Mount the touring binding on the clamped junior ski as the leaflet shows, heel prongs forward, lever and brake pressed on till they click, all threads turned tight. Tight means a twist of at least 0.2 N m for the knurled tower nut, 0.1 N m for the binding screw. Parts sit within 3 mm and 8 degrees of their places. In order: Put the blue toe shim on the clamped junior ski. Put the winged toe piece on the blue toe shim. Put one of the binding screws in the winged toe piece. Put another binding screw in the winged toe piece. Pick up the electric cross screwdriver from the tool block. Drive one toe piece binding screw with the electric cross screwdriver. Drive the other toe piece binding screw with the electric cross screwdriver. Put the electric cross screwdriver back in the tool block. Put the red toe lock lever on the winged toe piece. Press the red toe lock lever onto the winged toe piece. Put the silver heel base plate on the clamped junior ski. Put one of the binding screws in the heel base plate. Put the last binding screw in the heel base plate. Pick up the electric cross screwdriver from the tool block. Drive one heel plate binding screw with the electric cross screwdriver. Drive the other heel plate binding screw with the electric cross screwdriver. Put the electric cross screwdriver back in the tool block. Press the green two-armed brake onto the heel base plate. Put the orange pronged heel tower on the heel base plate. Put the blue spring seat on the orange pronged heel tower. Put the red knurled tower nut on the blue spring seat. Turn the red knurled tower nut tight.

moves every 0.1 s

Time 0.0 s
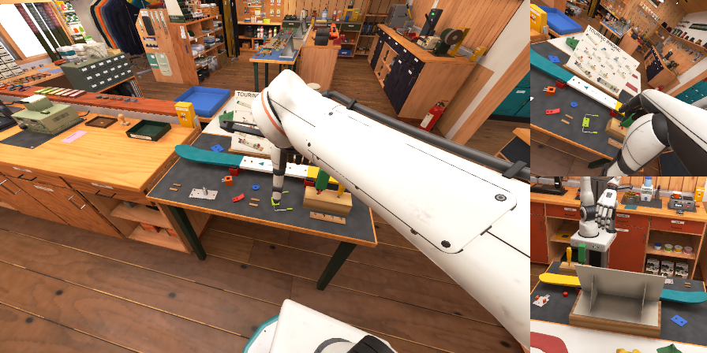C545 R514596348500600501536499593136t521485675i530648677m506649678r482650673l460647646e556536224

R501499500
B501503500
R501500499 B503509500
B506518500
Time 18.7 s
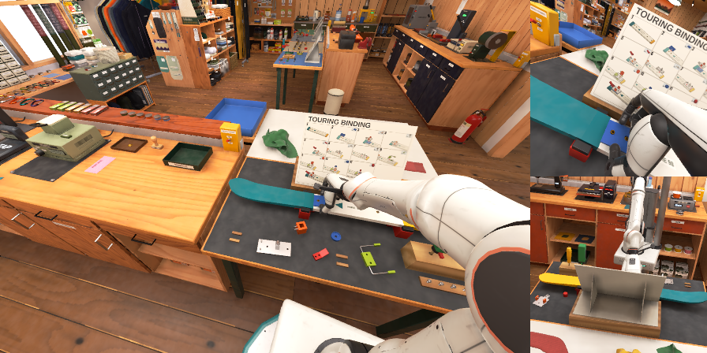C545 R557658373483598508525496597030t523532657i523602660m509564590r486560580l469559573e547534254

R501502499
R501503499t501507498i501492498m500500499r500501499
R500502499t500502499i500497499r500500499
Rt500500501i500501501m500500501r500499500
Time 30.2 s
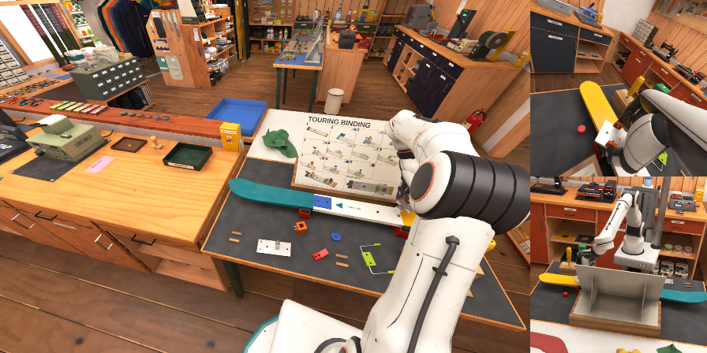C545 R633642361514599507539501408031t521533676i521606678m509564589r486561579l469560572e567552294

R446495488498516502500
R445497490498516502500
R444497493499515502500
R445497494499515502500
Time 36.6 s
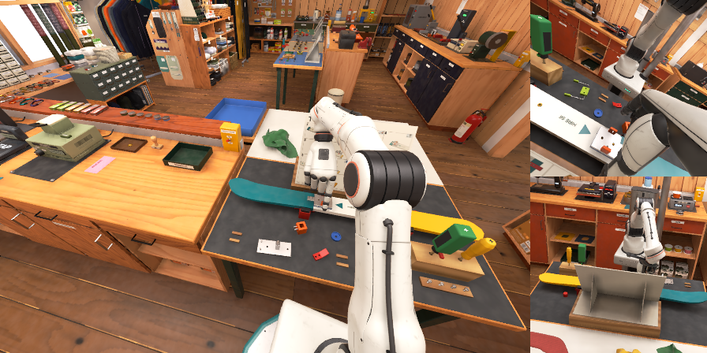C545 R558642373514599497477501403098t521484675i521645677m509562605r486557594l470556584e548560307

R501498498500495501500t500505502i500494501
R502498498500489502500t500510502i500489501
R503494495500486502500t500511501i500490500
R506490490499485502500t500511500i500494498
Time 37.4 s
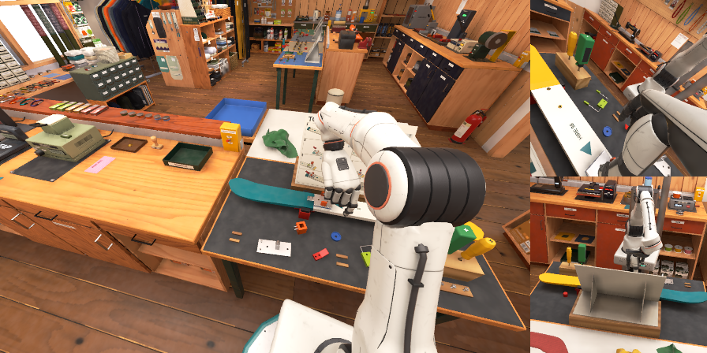C545 R568639358508600501519499402068t521502677i521620678m509562605r486557594l470556584e547548292

R528505460498485501500t500512500i500488495
R529506460497485501500t500512500i501488487
R530507461497484501500t500511500i502488481
R530507462497484501500t500509498i502490484
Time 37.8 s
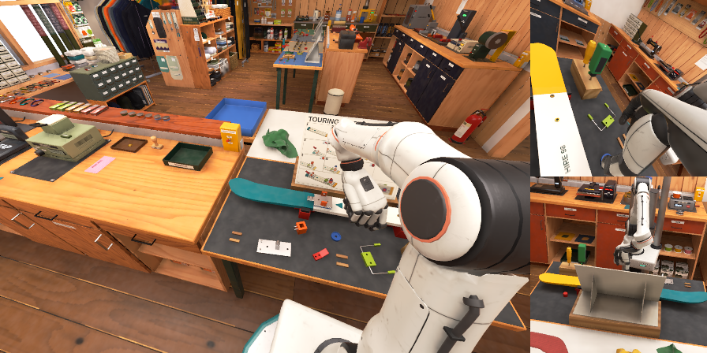C545 R581642341505600500543498410045t521516677i523603662m509562605r486557594l470556584e548539276

R530508462497484500500t500510492i502490491
R531509463497484500500t500511484i501490497
R532510463497484500500t501511480i501489499
R534510464497484500500t502511485i501495500
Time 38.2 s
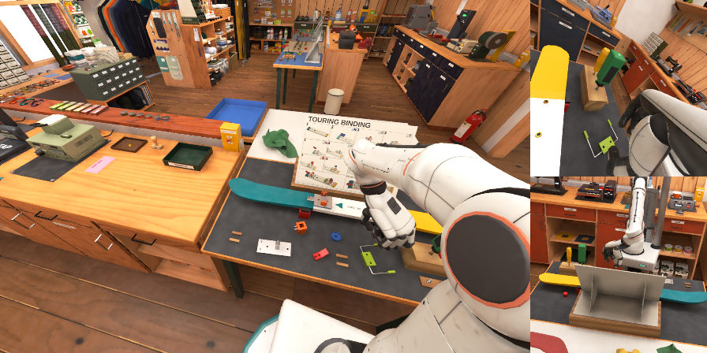C545 R594647325503600498564496423024t522531658i525591656m509562605r486557594l470556584e549535262

R534510465497484500500t502510493i500496500
R534510467497485499500t501509498i500498500
R535511469497485499500t501506500
R536512471498484499500t500504500
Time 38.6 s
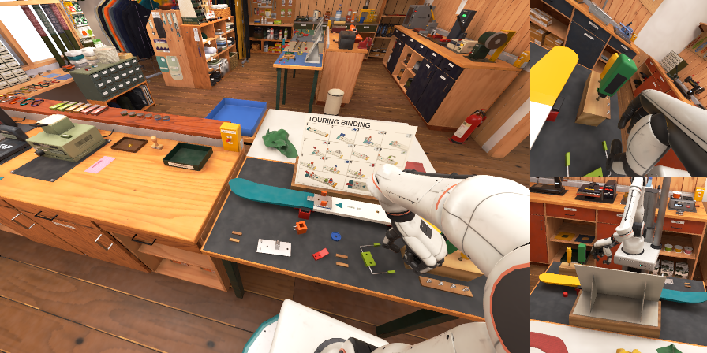C545 R609652311502600494581495442013t524541655i525589656m509562605r486557594l470556584e547533250

R537513473498484498500t500503500
R537515475497484498500t500503500
R539517479497484498500t500500499i500498499
R537518484498486498500t501506497i501493497m500500497r500501497l500500498
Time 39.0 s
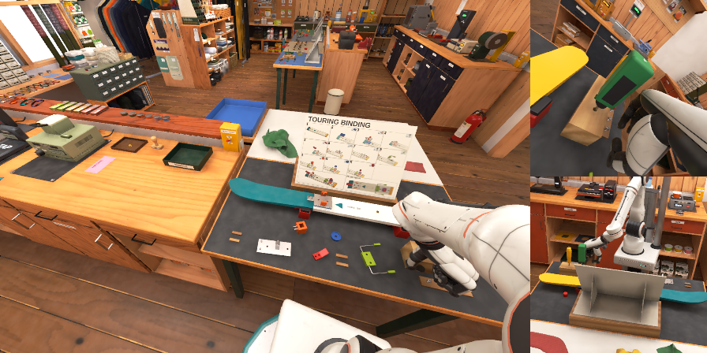C545 R624658302503600492592494461010t524544654i525588656m509562605r486557594l470556584e546533246

R527520490499490498500t500501500i500499500m499500500r500501500l500500501
R516519495499495497500t501506499i501495499m500500498r500501498l500500498
R507512499500498497500t500499502i500504502m500500502r500500502l501500501
hold
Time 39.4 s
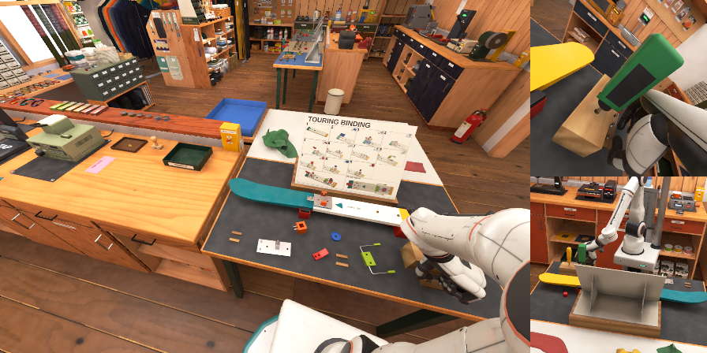C545 R632666299505599491595492471005t525547654i526586656m509562604r486557593l470556584e550533250

Ri499504501
Rl500500501
R500501500
R500506501
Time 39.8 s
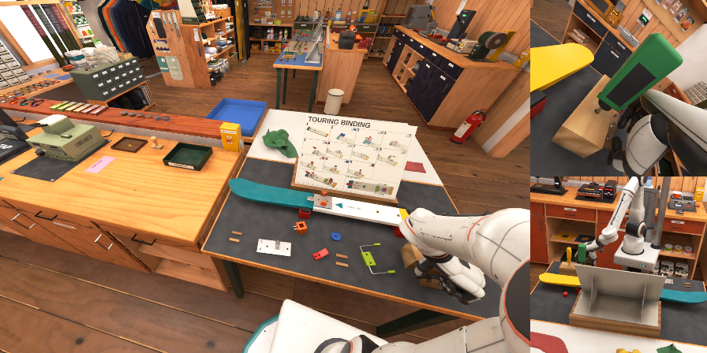C545 R632666299506599491595491471008t525546655i525588656m509562605r486557594l470556585e550533250

R500510502
R500510502500500499500
R500508500
R500505499
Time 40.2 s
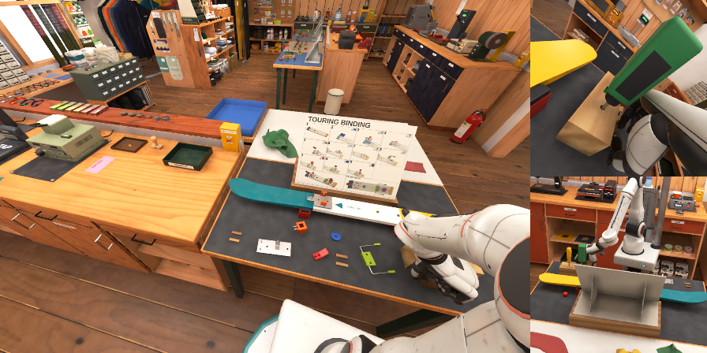C545 R632671300507599491595491471008t525545655i525588656m509562605r486557594l470556585e552534254

hold
hold
Rt500504500i500497500
Rt500506500i501495500
hold
